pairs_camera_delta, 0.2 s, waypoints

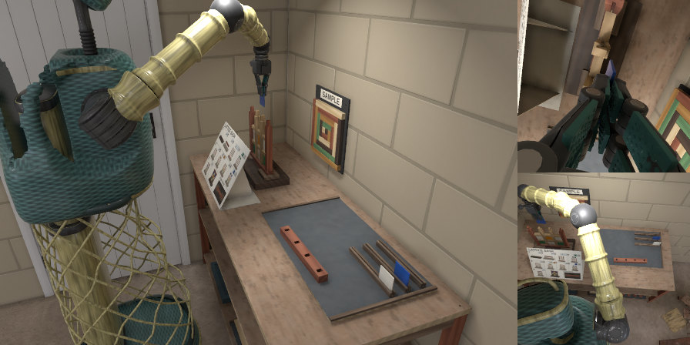R 16 -392 1775, 1 90 44, 95 -15 28, 2. Base. Camera 1670, -2 -90 -44

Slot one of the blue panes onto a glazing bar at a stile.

position x=-24 y=-15 z=+38 rotation rx=+0.3 ry=+0.1 rz=-0.1 grip=-2 | base forward=+0 left=+0 turn_left=+0.0
